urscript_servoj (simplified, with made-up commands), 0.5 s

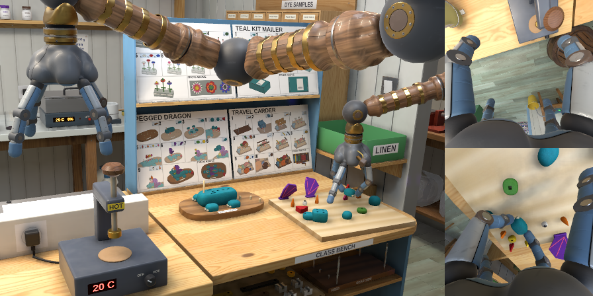R joints 100 76 -123 121 55 -75 42, 388 -537 932, -2 -10 -99, 98 -18 0, 38, tips 0 -28 179, 138 0 164, 0 30 179, -136 0 166. L joints -24 75 70 98 -77 -111 21, 675 448 1258, 0 0 -100, 0 -100 0, 195, tips 0 110 179, 110 0 179, 0 -110 179, -110 0 179. Torso joints 523. Base. Camera -66 1056 1490, 51 -82 -26, -84 -54 4
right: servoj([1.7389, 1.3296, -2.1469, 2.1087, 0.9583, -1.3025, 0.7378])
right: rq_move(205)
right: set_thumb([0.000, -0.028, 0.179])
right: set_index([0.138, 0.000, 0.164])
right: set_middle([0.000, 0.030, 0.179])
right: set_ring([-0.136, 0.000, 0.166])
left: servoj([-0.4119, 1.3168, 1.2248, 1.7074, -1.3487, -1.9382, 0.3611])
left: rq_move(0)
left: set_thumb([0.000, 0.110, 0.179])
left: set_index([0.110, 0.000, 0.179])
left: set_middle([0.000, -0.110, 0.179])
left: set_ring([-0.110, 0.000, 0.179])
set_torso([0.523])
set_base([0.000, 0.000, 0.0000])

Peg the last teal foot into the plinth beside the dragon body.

right: servoj([1.5585, 1.2715, -1.9289, 2.0793, 1.0873, -1.5141, 1.1596])
right: rq_move(225)
right: set_thumb([0.000, -0.026, 0.177])
right: set_index([0.137, 0.000, 0.164])
right: set_middle([0.000, 0.026, 0.178])
right: set_ring([-0.140, 0.000, 0.162])
left: servoj([-0.4114, 1.3188, 1.2228, 1.7069, -1.3507, -1.9399, 0.3609])
set_torso([0.521])
set_base([0.000, 0.000, -0.0002])
